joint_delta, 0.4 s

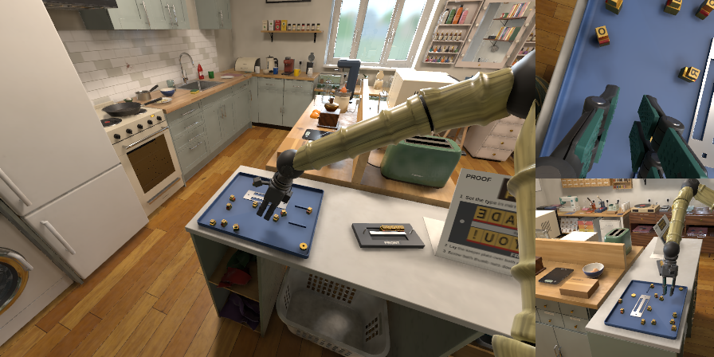R joints 125 27 46 115 -67 -36 -1, 681 2 968, 12 32 -94, 93 -36 -1, 24. Torso joints 642. Base. Camera 138 -1 1506, 81 0 -59, -1 -100 0

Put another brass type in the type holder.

R497379516449508535622500 T501 B500500500
